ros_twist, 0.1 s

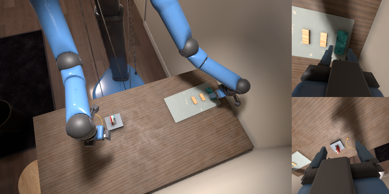R 638 -16 236, 0 0 -100, 0 -100 0, 94. L 370 647 53, -23 -9 -97, -36 93 0, 48. Base. Camera 745 151 951, -37 7 -92, 4 100 6

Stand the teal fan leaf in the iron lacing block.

right_twist: {linear: {x: 0.000, y: 0.000, z: 0.000}, angular: {x: 0.00, y: 0.00, z: 0.00}}
right_gripper: {position: 0.094}
left_twist: {linear: {x: -0.005, y: -0.007, z: -0.044}, angular: {x: 0.10, y: -0.08, z: 0.00}}
left_gripper: {position: 0.048}
cmd_vel: {linear: {x: 0.000, y: 0.000}, angular: {z: 0.00}}
